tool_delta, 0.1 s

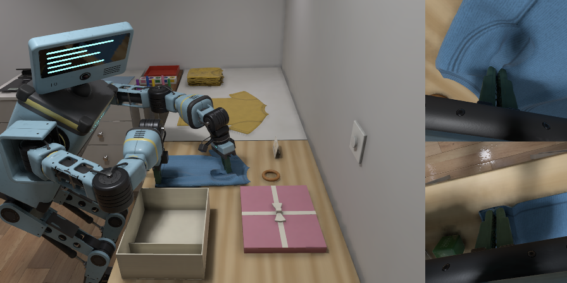R -231 763 1063, 0 100 -2, 4 2 100, 4. L 26 762 1114, 18 98 -7, -43 14 89, 4. Base. Camera 1581, -2 50 87, 100 4 0

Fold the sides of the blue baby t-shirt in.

R500503501499500499528 L500500501500501500528 B500500500
